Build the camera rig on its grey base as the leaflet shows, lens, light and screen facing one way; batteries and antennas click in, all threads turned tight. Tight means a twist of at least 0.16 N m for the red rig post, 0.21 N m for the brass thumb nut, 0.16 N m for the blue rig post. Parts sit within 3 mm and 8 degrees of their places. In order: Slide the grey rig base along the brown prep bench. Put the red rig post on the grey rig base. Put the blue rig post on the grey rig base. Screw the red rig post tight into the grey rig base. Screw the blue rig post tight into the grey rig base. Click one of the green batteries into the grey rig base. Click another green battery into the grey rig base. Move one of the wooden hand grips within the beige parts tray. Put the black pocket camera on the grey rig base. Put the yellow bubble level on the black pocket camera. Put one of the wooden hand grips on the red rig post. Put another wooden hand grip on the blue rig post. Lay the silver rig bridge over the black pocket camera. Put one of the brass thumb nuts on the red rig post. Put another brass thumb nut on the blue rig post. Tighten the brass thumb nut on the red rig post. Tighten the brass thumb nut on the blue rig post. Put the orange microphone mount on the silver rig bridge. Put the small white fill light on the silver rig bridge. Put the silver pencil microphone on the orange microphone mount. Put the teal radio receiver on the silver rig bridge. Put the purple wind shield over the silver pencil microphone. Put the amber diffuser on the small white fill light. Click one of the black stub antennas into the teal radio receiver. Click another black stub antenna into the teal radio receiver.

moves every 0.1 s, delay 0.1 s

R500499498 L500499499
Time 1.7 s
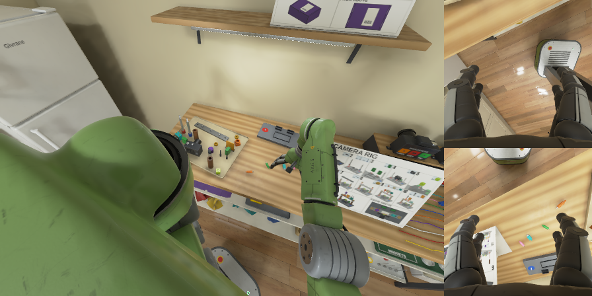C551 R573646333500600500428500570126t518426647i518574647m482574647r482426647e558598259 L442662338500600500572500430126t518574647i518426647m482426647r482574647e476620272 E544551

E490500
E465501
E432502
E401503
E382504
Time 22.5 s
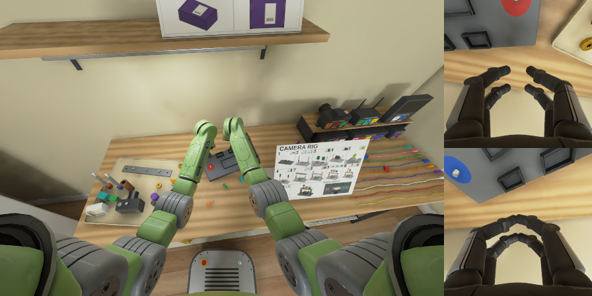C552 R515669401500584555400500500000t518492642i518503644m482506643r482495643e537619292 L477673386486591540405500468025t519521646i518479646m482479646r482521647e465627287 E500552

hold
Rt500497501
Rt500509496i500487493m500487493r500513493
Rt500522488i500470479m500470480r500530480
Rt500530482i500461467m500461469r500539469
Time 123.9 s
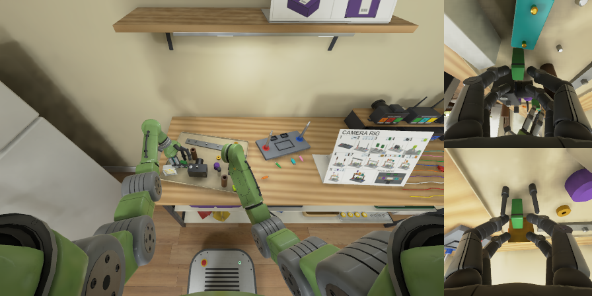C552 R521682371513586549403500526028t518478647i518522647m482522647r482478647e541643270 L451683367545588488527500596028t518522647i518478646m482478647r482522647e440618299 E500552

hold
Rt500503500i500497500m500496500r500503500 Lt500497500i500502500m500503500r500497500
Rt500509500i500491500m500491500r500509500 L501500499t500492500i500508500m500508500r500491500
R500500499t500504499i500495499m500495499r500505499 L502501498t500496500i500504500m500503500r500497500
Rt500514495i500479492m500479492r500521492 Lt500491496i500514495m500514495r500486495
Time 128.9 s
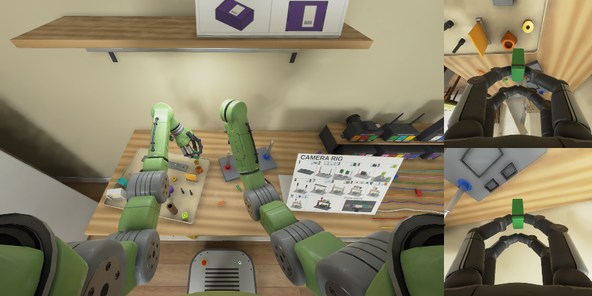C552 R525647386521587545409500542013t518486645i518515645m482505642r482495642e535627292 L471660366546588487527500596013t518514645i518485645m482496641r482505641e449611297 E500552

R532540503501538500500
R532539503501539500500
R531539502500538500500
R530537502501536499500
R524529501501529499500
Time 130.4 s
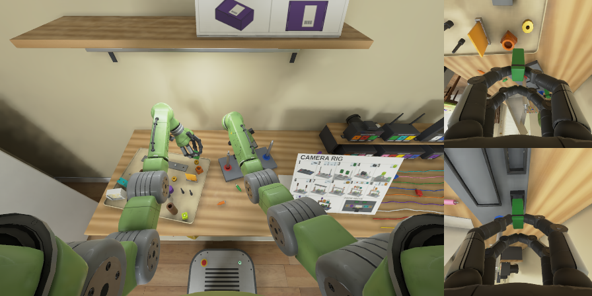C552 R545674387550585515471500596013t518486645i518515645m482505642r482495642e535621303 L471661366545588487527500596013t518514645i518485645m482496641r482505641e449611297 E500552

R500504498
R501505498
R501505498
R501504499
R501505498
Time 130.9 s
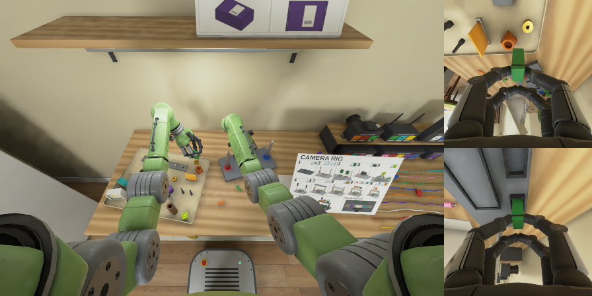C552 R545676388551585515471500596013t518486645i518515645m482505642r482495642e535621303 L471661366546588487527500596013t518514645i518485645m482496641r482505641e449611297 E500552

R501505498
hold
hold
R502501499t500527485i500461476m500472481r500528481
R502500499t500512495i500482493m500487494r500513494
Rt500499500i500500501m500500501r500500501
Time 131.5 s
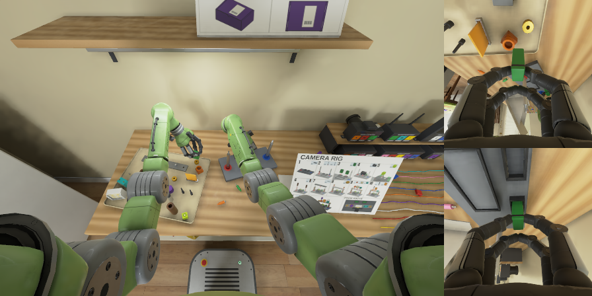C552 R545677388550585515471500596015t518485646i518516646m482506643r482494643e535621304 L471661366546588487527500596013t518514645i518485645m482496641r482505641e449611297 E500552

Rt500499500i500501500m500501500r500499500
Rt500499500i500501500m500501499r500499499
Rt500499500i500502500m500501499r500499499
R502499498t500496500i500504500m500504500r500496500
R502499498500500501500t500494500i500505500m500510502r500490502
R504500500497500510500m500511503r500489503
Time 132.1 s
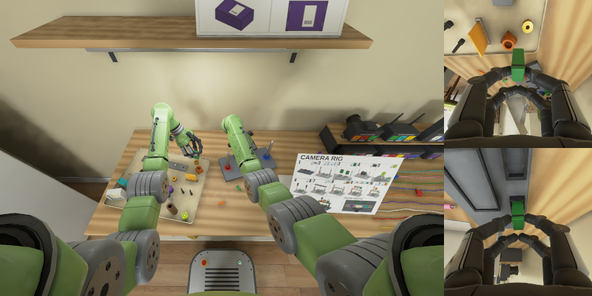C552 R545677387550585515471500596024t518480646i518520646m482511643r482490643e535621303 L471661366545588487527500596013t518514645i518485645m482496641r482505641e449611297 E500552

R506501501494500519500t500498501i500502500m500510503r500490503
R509502502493500523500m500507502r500493502
R509503502493500524500
R508503502493500524500r500497501
R508502502494500522500
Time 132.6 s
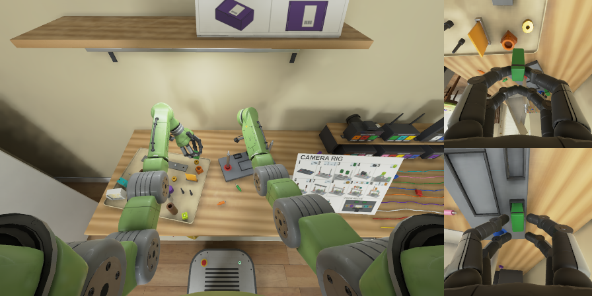C552 R547679389516599504471500596028t518478647i518522646m482521646r482479646e546616309 L471661366545588487527500596013t518514645i518485645m482496641r482505641e449611297 E500552

R505500500497500514500
hold
hold
hold
hold
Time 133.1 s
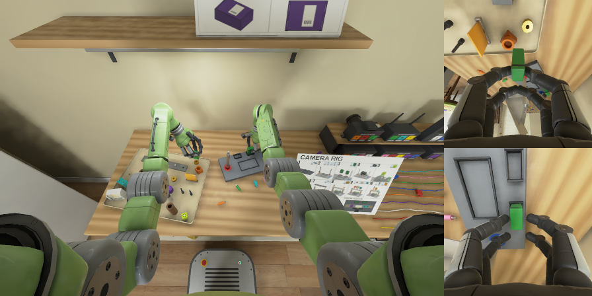C552 R549680389500600500471500596028t518478647i518522646m482521646r482478646e550614311 L471660366545588487527500596013t518514645i518485645m482496641r482505641e449611297 E500552

hold
Rt500506500i500495500m500496500r500505500
R501500499t500511500i500490500m500490500r500511500
R500500498i500489500m500490500r500511500
R500499498t500506497i500491496m500491496r500510496
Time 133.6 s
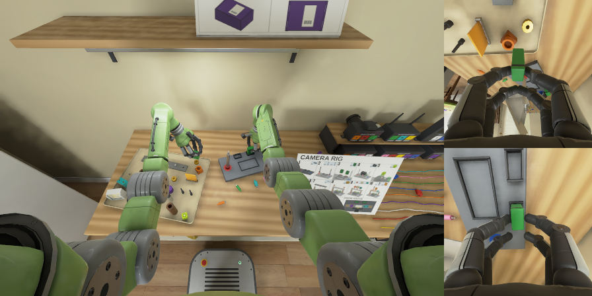C552 R549680389500600500471500596016t518485648i518517647m482513646r482487647e550614311 L471661366545588487527500596013t518514645i518485645m482496641r482505641e449611297 E500552

Rt500517490i500474486m500477487r500523487
Rt500528482i500460473m500466476r500534475
Rt500529481i500459472m500469478r500530477
Rt501532481i500457471m500469479r500531478
Rr500531479
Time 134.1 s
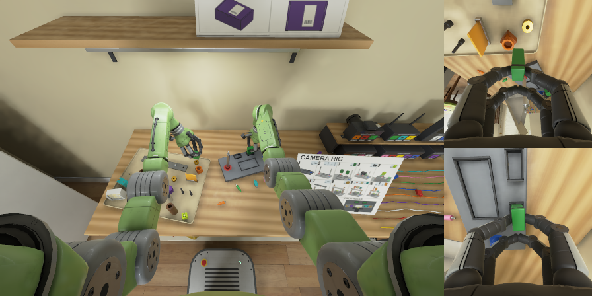C552 R549680389500600500471500596013t519486645i518515645m482505641r482495641e550614311 L471660366545588487527500596013t518514645i518485645m482496641r482505641e449611297 E500552

Rt500530482
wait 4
R500496498
hold
hold
hold
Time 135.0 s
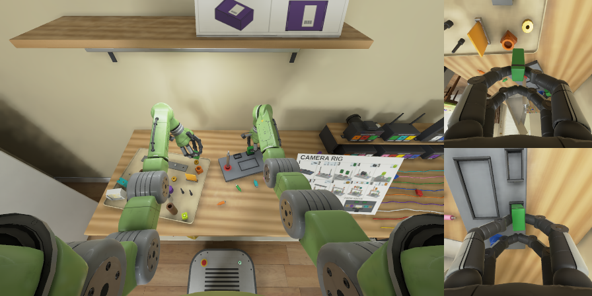C552 R549680389500600500471500596013t518486645i518515645m482505641r482495641e550614311 L471661366545588487527500596013t518514645i518485645m482496641r482505641e449611297 E500552

hold
R500500499
R500501499
R500504499
R500506499
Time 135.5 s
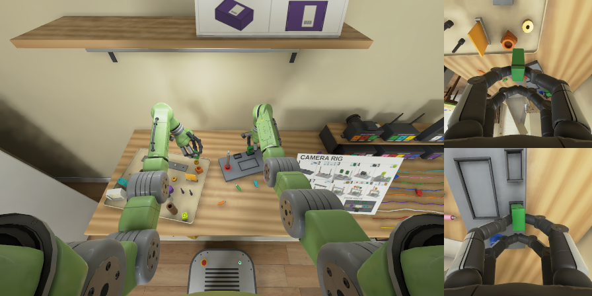C552 R549680389500600500471500596013t518486645i518515645m482505641r482495641e550613312 L471661366545588487527500596013t518514645i518485645m482496641r482505641e449611297 E500552

R500509498
R501511498
R501511498
R501509498t501529484r500531478
R501505498t501530483
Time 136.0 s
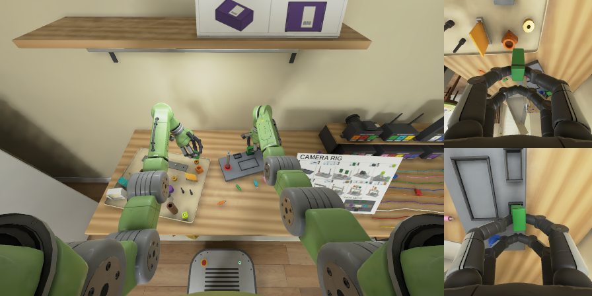C552 R549681391499600501471499596013t518487644i518516645m482505641r482495641e551612314 L471660367546588487527500596013t518514645i518485645m482496641r482505641e449611299 E500552

R501500498
R500497498
R500495498
R500494498
hold
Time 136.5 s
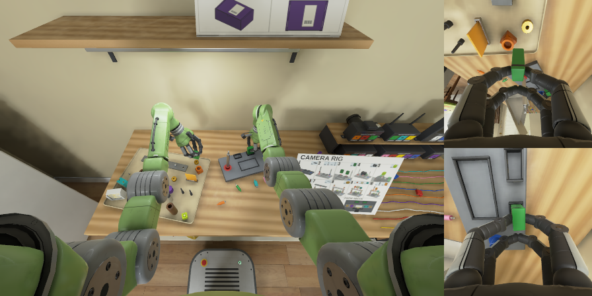C552 R549680389500600500471500596013t519486645i518515645m482505641r482495641e550614311 L471661366545588487527500596013t518514645i518485645m482496641r482505641e449611296 E500552

hold
hold
R500499498500500500500
R500502498
R500506499
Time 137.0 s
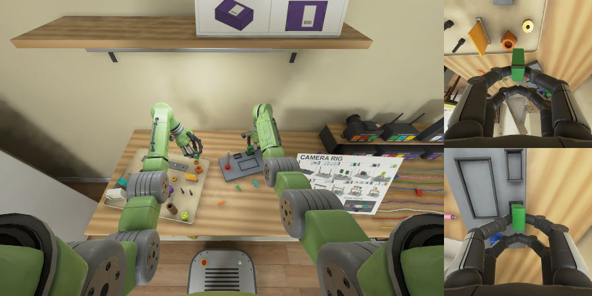C552 R549680389500600500471500596013t519486645i518515645m482505641r482495641e550613312 L471660366545588487527500596013t518514645i518485645m482496641r482505641e449611297 E500552

R500509498
R500513497
R500516498
R500516497
R500514497
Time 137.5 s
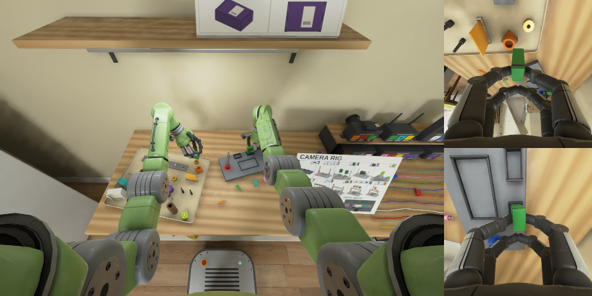C552 R549681391499600501470499596013t519487644i518516645m482505641r482495641e551612315 L471660367545588488527500596013t518514645i518485645m482496641r482505641e449611299 E500552

R500508498
R500502498
R500497497
R500494497
R500494498
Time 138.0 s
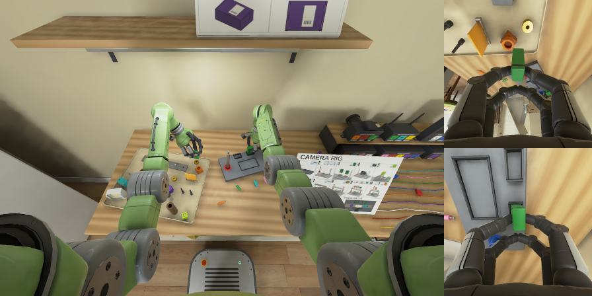C552 R549681389500600500471500596013t519486645i518516645m482505641r482495641e550613311 L471661366545588487527500596013t518514645i518485645m482496641r482505641e449611297 E500552

hold
hold
hold
R501497497t500524487i500466480m500476485r500525484
R502499496t500509497i500487496m500491496r500509496
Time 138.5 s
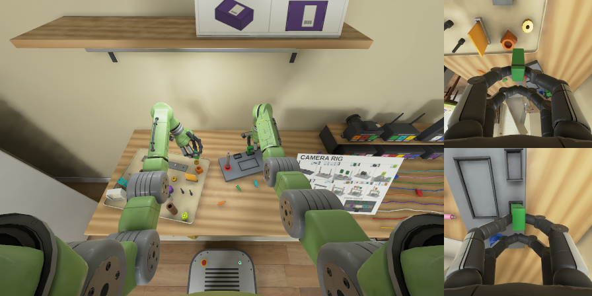C552 R549679389500600500471500596013t519486645i518515645m482505641r482495641e550614312 L471660366545588487527500596013t518514645i518485645m482496641r482505641e449611297 E500552

Rt500499500i500500501m500500501r500500501
R501499497t500499500i500501500m500501500r500499500
Rt500498499i500501499m500501499r500499499
Rt500498500i500501499m500501499r500499499
Rt500497500i500503500m500503500r500497500
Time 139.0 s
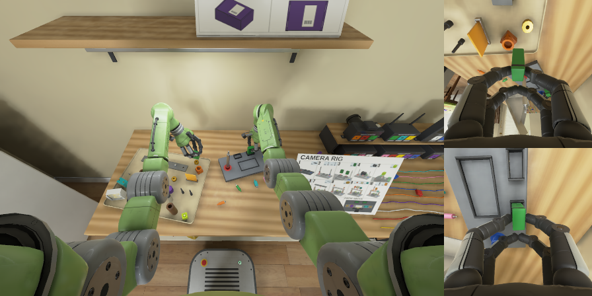C552 R549679389500600500471500596019t519483645i518518646m482507642r482493642e551614310 L471661366545588487527500596013t518514645i518485645m482496641r482505641e449611297 E500552

Ri500503500m500502500r500498500
Rt500498500i500502500m500506501r500493501
Rt500498501m500509503r500491503
Rt500498501i500501501m500510504r500490504
Rm500508503r500492503
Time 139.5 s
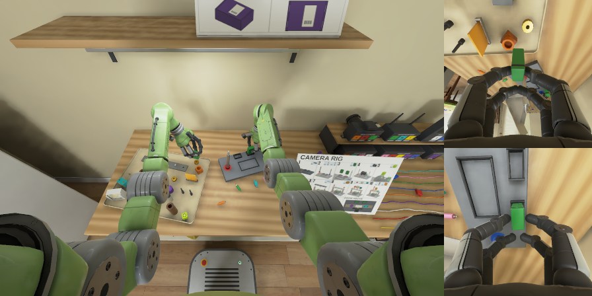C552 R549679389500600500471500596025t519480646i518521646m482514644r482485644e551614311 L471661366545588487527500596013t518514645i518485645m482496641r482505641e449611297 E500552

Rt500499501m500505502
Rm500503501
R500500498m500502501r500498500
Rt499499500
R500500498
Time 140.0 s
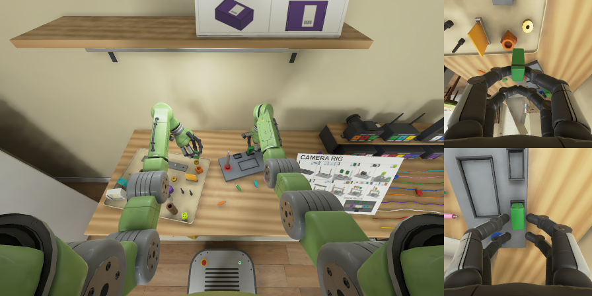C552 R549679389500600500471500596027t519478647i518522647m482521647r482479646e551614311 L471661366545588487527500596013t518514645i518485645m482496641r482505641e449611297 E500552

Rm500501500
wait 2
Rt500506500i500494500m500494500r500505501 Lt500470483i500543471
R500500499t500512500i500489500m500489500r500510501
Rt500509500i500492500m500492500r500508500
Rt500509496i500487495m500487495r500513495
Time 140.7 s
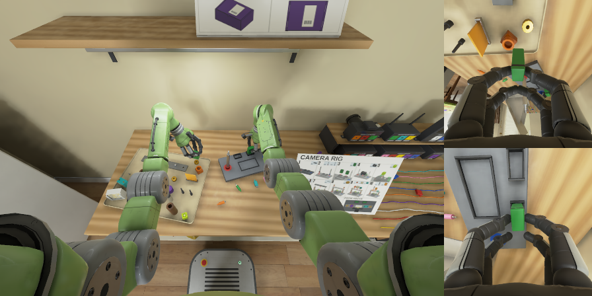C552 R549680389500600500471500596017t518485648i518517648m482514647r482486647e551614311 L471661366545588487527500596013t518514645i518485645m482496641r482505641e449611297 E500552

Rt500519489i500469483m500474485r500527485
Rt501530481i500456469m500462473r500537473
R500499498t501531480i500456469r500532476
Rt500532481i500455469m500468477r500532477
hold
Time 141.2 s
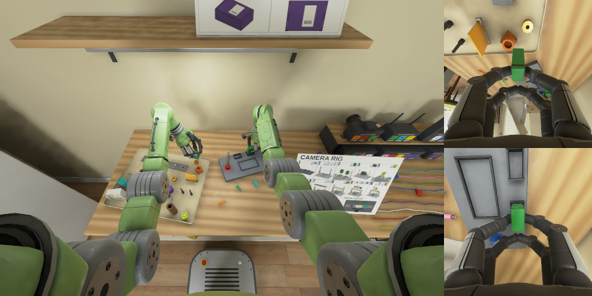C552 R549680389500600500471500596013t519486645i518515646m482504641r482495641e550614311 L471661366545588487527500596013t518514645i518485645m482496641r482505641e449611297 E500552

hold
R500500498
R501502499
R501506499
R501509498
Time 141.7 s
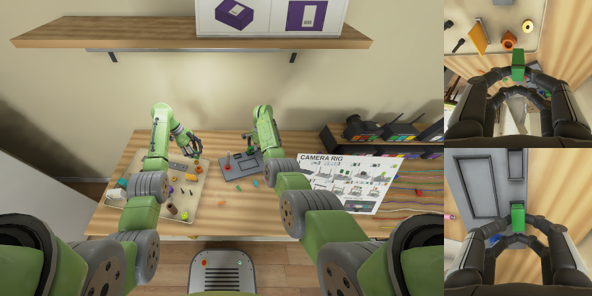C552 R549682389500600500471500596013t518486645i518515646m482504641r482495641e551614312 L471660366545588487527500596013t518514645i518485645m482496641r482505641e449611297 E500552

R500512498
R500515498
R501515497
R501511498
R500504498
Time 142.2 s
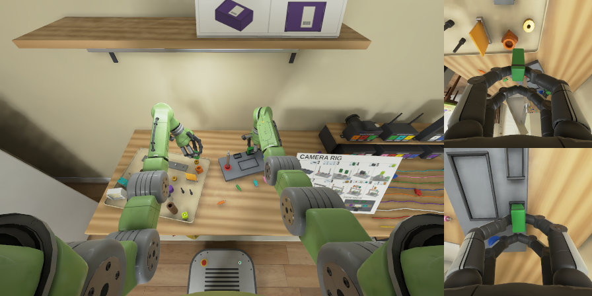C552 R549683390499600501471499596013t518486645i518515646m482504641r482495641e551613314 L471660367545588487527500596013t518514645i518485645m482496641r482505641e449611299 E500552

R500498498499500499500
R499493498
R499490498
R499490497
hold
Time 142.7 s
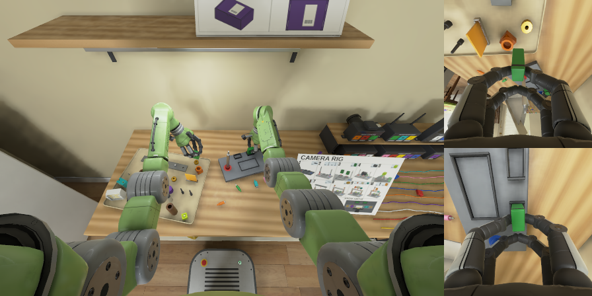C553 R549682388500600499471501596013t518486645i518515646m482504641r482495641e550614310 L471661366545588487527500596013t518514645i518485645m482496641r482505641e449611296 E500552

hold
hold
R500498499
R500503498
R501505497
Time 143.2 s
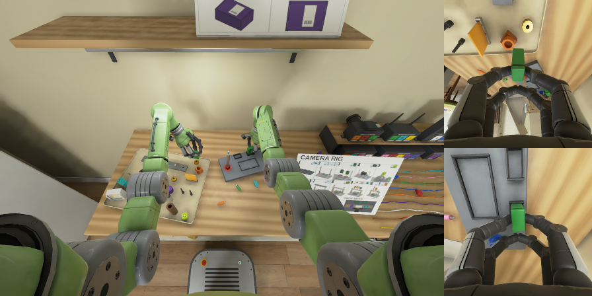C552 R549681389500600500471500596013t518486645i518515646m482504641r482495641e551614312 L471660366545588487527500596013t518514645i518485645m482496641r482505641e449611297 E500552

R501504498
R501502498
R501500497
hold
hold
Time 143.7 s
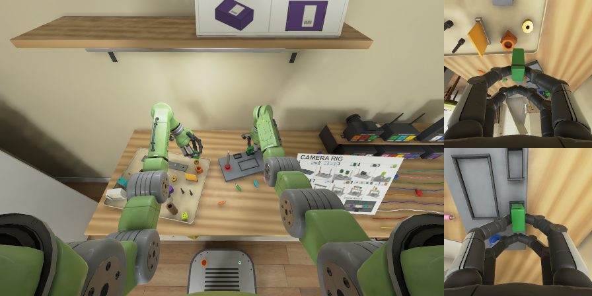C552 R549681389500600500471500596013t518486645i518515646m482504641r482495641e551614311 L471661366545588487527500596013t518514645i518485645m482496641r482505641e449611297 E500552

hold
R500499498t500517492i500474487m500482490r500518490
Rt500499500i500499500m500499500r500501500 L504498500500499500500
Ri500501500m500501500r500499500 L525495505500493500500
Rt500499500i500501500m500501500r500499500 L547491511500487500500
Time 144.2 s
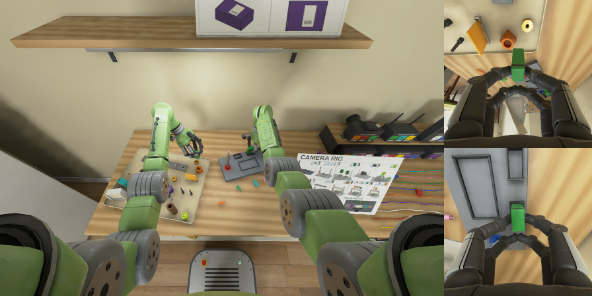C552 R549681389500600500471500596017t518484646i518517647m482506642r482493643e551613311 L479659368546588490520500598013t518514645i518485645m482496641r482505641e451611297 E500552

Rt500499499i500501499m500501499r500499499 L556490513501484500500
R501499498t500498500i500502500m500502500r500498500 L557489514501484500500
Rt500494500i500505500m500509502r500492502 L557490514501484499500
R501495498i500505500m500511503r500489503 L557491514501484499500
R502477499t500497500m500511503r500489503 L554502513501484499500
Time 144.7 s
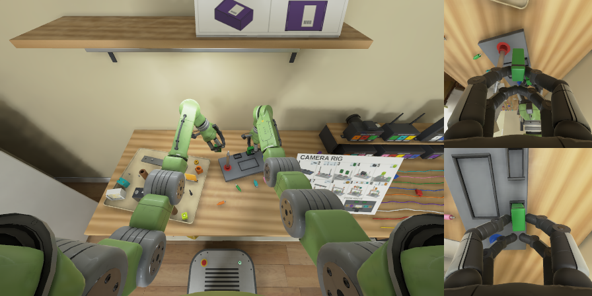C552 R549679389500600500471500596028t518478646i518522646m482515644r482485644e550614311 L510655377547588505490499600013t518514645i518485645m482496641r482505641e463611298 E500552

R505457500500501500500t500499501i500501500m500508503 L550515512501485499500
R510448501500502500500m500505502r500495502 L540530509501488500500
R514448502500503500500m500503501 L530539506501491500500
R515452503499503500500 L520535504501493499500
R513456503499503500500 L512525502501495499500
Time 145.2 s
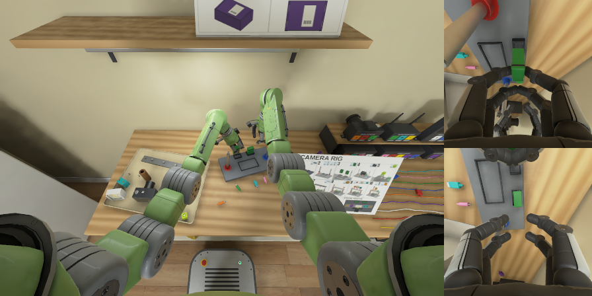C552 R556653391499600500475500597029t518478647i518522646m482521646r482478647e553607314 L527672382546588514472500596013t518514645i518485645m482496641r482505641e472614300 E500552

R510465501m500501500 L505512500
R506476500500501499500 L500503499
R502487499500501499500
R500495498
L499499499
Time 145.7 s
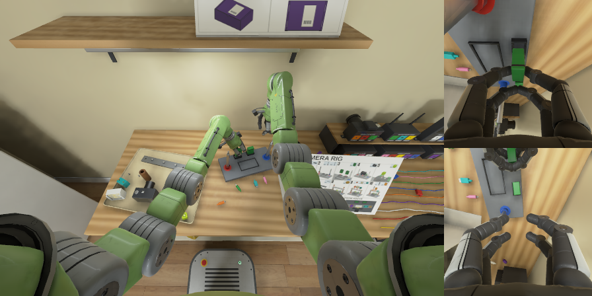C552 R558645392500600500477500597029t518478647i518522646m482522646r482478647e555601316 L528674382546587515471499596013t518514645i518485645m482496641r482505641e473615300 E500552

hold
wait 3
R498499497
hold
R499499498
hold
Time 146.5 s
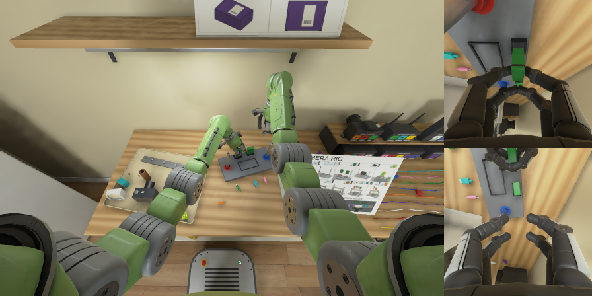C552 R558645392500600500477500597029t518478647i518522646m482522646r482478647e555602316 L528674382546588515471499596013t518514645i518485645m482496641r482505641e473614300 E500552

hold
L498500499
L497502498500499499500
L497503498
L498504499500500499500
L498504499
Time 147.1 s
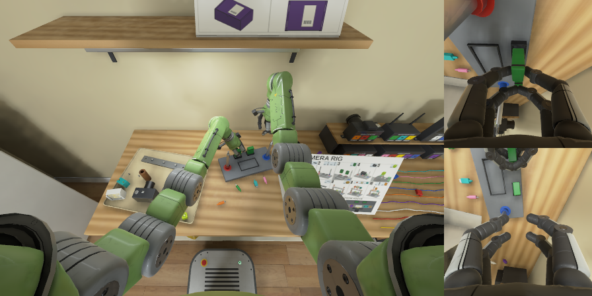C552 R558645392500600500477500597029t518478647i518522646m482522646r482478647e555602316 L528676382547587515471500596013t518514645i518485645m482496641r482505641e473615300 E500552

L499504498
L500504498
L499506498
L498506498
L499504498
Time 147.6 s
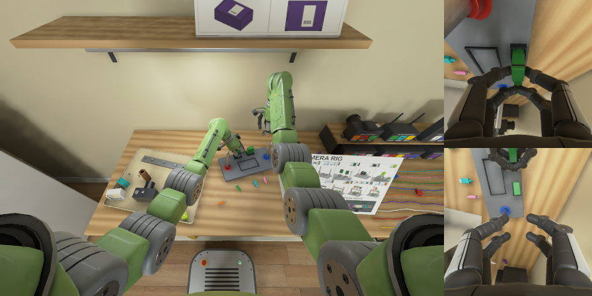C552 R558645392500600500477500597029t518478647i518522646m482522646r482478647e555602316 L528678383547587515471499596013t518514645i518485645m482496641r482505641e473616300 E500552

hold
L499503498500500500500
hold
hold
hold
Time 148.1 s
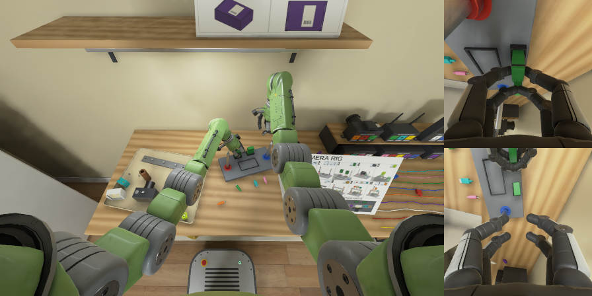C552 R558645392500600500477500597029t518478647i518522646m482522646r482478647e555601317 L528678383547587515471499596013t518514645i518485645m482496641r482505641e473616300 E500552

L499503498
L499506498
L499511498
L499516498
L499519497
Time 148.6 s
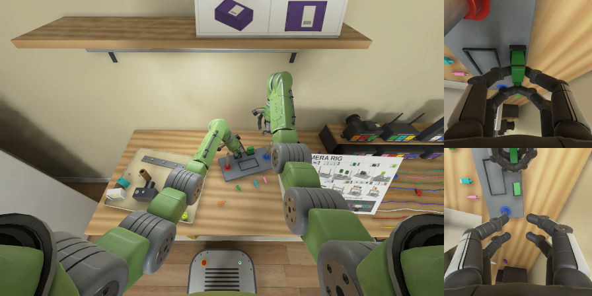C552 R558645392500600500477500597029t518478647i518522646m482522646r482478647e555602317 L528680384548587516471499596013t518514645i518485645m482496641r482505641e473616301 E500552

L498516497
L498514497
L498507497
L498501497
L498497498
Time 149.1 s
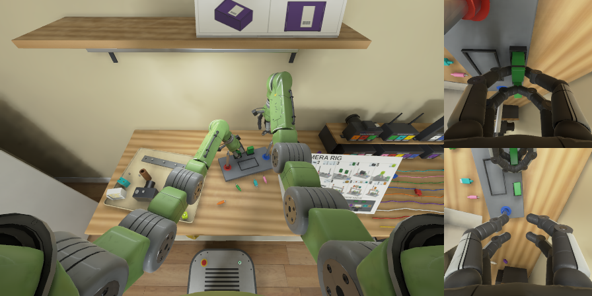C552 R558645392500600500477500597029t518478647i518522646m482522646r482478647e554601317 L528680383547587515471499596013t518514645i518485645m482496641r482505641e473616301 E500552

L498494497
L498494497
L498494498t500469482
hold
hold
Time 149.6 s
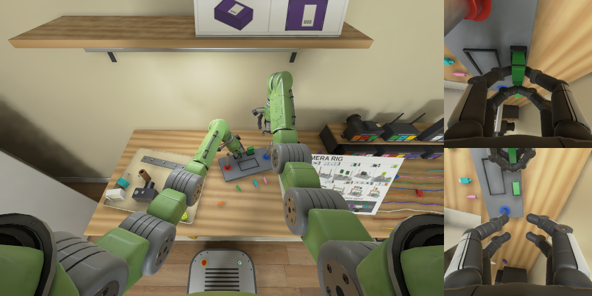C552 R558645391500600500477500597029t518478647i518522646m482522646r482478647e554602316 L528679382547587515471500596013t518514645i518485645m482496641r482505641e473616299 E500552

L498499498
L498502498
L498503498
hold
L499501498
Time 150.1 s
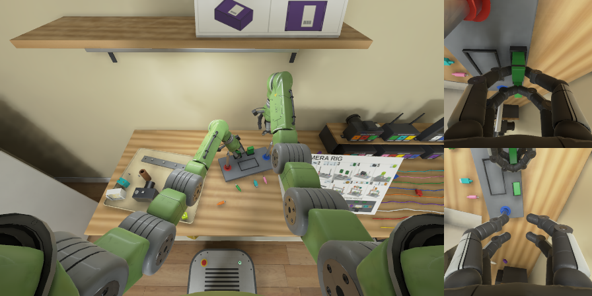C552 R558645392500600500477500597029t518478647i518522646m482522646r482478647e554602317 L528679383547587515471499596013t518514645i518485645m482496641r482505641e473616300 E500552

L499499498
hold
hold
hold
R491521495500498500500 L499498498t500483493i500524489m500517491r500482491
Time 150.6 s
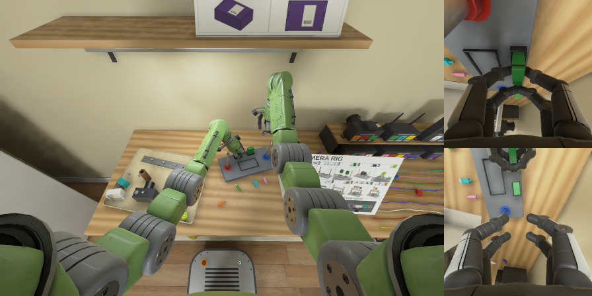C552 R558646392500600500477500597029t518478647i518522646m482522646r482478647e554602316 L528679382547587515471499596013t518514645i518485645m482496641r482505641e473616300 E500552

R483544493500497500500 Lt500499500i500501500m500501500r500499500
R481551492500497500500 Lt500501500i500499500m500499500r500501500
R482545493501497500500 Lt500501500i500499500m500499500
R486536494501497500500 Lt500501499i500499499m500499499r500501499
R491523495 Lt500502499i500498499m500498499r500502499
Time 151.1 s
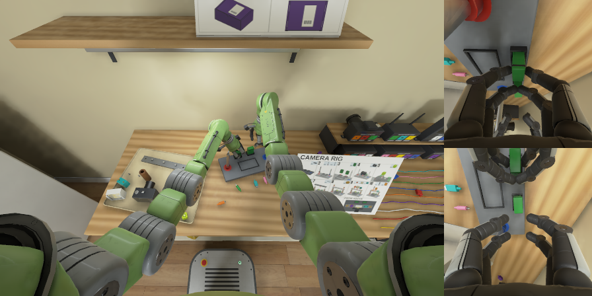C552 R550669389500600500471500596029t518478647i518522646m482522646r482478647e550612312 L528679382547587515471499596019t518517646i518483646m482493642r482507642e473616299 E500552

R496511497 Lt500503499i500496500m500497500r500503500
L497496500i500497500
L489484503500498500500t500502500m500493502r500507502
R499498498 L480474506500496500500t500501501i500499501m500491503r500509503
L471480509500494500500i500500501m500491503r500509503
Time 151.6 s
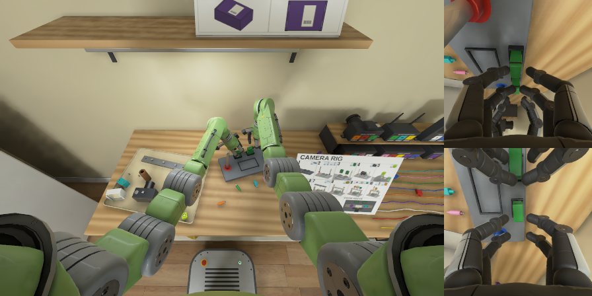C552 R548672389500600500471500596029t518478647i518522646m482522646r482478647e550614311 L522672385547587517467499594026t518521646i518479646m482485644r482515644e471615299 E500552

L466493511500494500500t501501501i500500501m500493503
L471499510500495500500m500495502r500504502
L480500507500496500500i500499500r500503501
L490500502t500501500
Lm500499500
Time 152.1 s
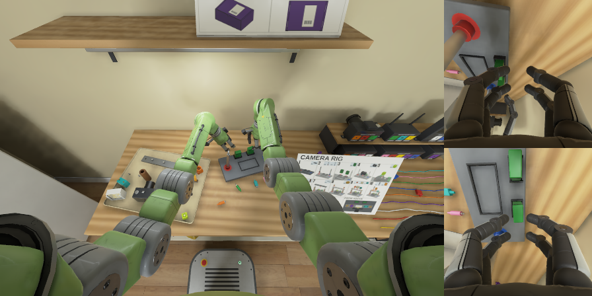C552 R549672389500600500471500596029t518478647i518522646m482522646r482478647e550614311 L511672389545587520460499592027t519521646i518478646m482479646r482521646e466615300 E500552

Lm500499500
Lr500501500
R500501498
R500508498500499500500
R500515498
